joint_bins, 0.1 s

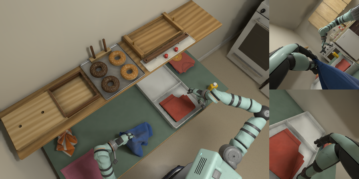R joints 119 108 -86 120 -114 79 -161, 500 -351 222, 0 0 -100, 100 0 0, 81, tips 13 -10 103, 18 89 104, 3 90 105. L joints 68 46 -1 87 151 -102 -9, 537 148 287, -1 -66 -75, 3 75 -66, 0, tips 10 -46 102, 19 -49 106, 4 -30 100. Torso joints 145. Base. Camera 297 306 1473, 36 -27 -89, -62 -79 -1

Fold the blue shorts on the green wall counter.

128 128 128 128 128 128 128 255 128 128 128 128 128 128 128 128 128 122 131 130 132 130 126 127 0 128 128 128 128 128 128 128 128 128 128 128 128 128
